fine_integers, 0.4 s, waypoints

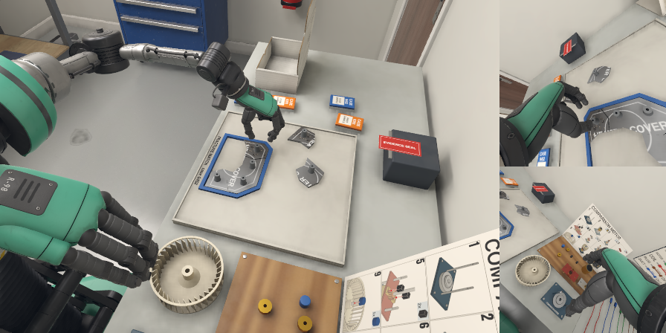R 426 -19 316, 0 -1 -100, 97 25 0, 96, tips 15 -12 123, 21 106 124, 4 106 125, -13 107 122, -28 104 102. L 502 458 80, 1 2 -100, -97 -26 -2, 31, tips 15 -24 125, 24 -69 126, 6 -70 125, -10 -40 66, -22 -39 59. Base. Camera 631 -144 653, -17 64 -75, 96 27 2
42564,-1913,31648,19158,24828,-76,9600,1495,-1206,12305,2112,10566,12424,395,10633,12532,-1254,10669,12163,-2814,10436,10223,50188,45797,7996,-24719,18995,11,3125,1488,-2355,12466,2412,-6934,12551,589,-7027,12527,-982,-4018,6558,-2194,-3940,5893,0,0,0

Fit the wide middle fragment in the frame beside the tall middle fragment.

42620,-1894,31621,19160,24832,-81,9600,1492,-1200,12307,2112,10562,12425,393,10631,12533,-1256,10666,12164,-2816,10434,10224,56185,45186,8733,-20365,23696,-19,3163,1500,-2326,12469,2410,-6945,12549,586,-7039,12524,-985,-3975,6574,-2092,-3950,5987,-6,11,4
